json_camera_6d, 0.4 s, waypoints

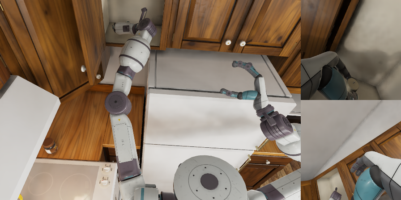R 329 -90 820, -85 -38 36, 41 -91 -1, 100, tips 22 -2 153, 30 119 154, 6 118 154. L -189 -451 1254, -27 -28 92, 96 -15 24, 18, tips 21 -31 153, 23 -83 155, 9 -56 78. Camera 1387, 7 -68 -73
{"right": {"position": [0.329, -0.090, 0.820], "rotation": [-0.331, -0.141, -0.933, 0.410, -0.912, -0.007], "gripper": 0.100, "thumb": [0.022, -0.002, 0.153], "index": [0.030, 0.119, 0.154], "middle": [0.006, 0.118, 0.154]}, "left": {"position": [-0.189, -0.451, 1.254], "rotation": [-0.074, -0.949, -0.307, 0.959, -0.153, 0.240], "gripper": 0.018, "thumb": [0.021, -0.031, 0.153], "index": [0.023, -0.083, 0.155], "middle": [0.009, -0.056, 0.078]}}

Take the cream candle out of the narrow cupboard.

{"right": {"position": [0.326, -0.089, 0.819], "rotation": [-0.336, -0.134, -0.932, 0.406, -0.914, -0.015], "gripper": 0.101, "thumb": [0.022, -0.002, 0.153], "index": [0.030, 0.119, 0.155], "middle": [0.006, 0.118, 0.154]}, "left": {"position": [-0.070, -0.397, 1.198], "rotation": [0.162, -0.937, -0.308, 0.987, 0.146, 0.074], "gripper": 0.003, "thumb": [0.022, -0.050, 0.148], "index": [0.025, -0.065, 0.150], "middle": [0.009, -0.056, 0.078]}}
